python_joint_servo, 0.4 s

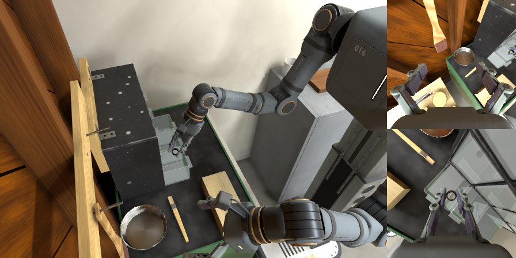R joints 19 -3 95 4 -84 136, 620 -174 135, 50 12 -86, 63 -73 27, 24. L joints 33 15 97 41 -80 155, 678 193 319, 68 -43 -59, -55 -84 -2, 106. Torso joints 933. Camera 750 421 894, -21 -65 -73, -95 32 -1
right.servo_j([0.336, -0.054, 1.665, 0.064, -1.469, 2.374])
right.gripper.move(0.024)
left.servo_j([0.575, 0.264, 1.696, 0.710, -1.404, 2.713])
left.gripper.move(0.106)
torso.move(0.933)

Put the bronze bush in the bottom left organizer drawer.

right.servo_j([0.349, -0.058, 1.573, 0.059, -1.391, 2.370])
right.gripper.move(0.000)
left.servo_j([0.576, 0.264, 1.695, 0.710, -1.403, 2.713])
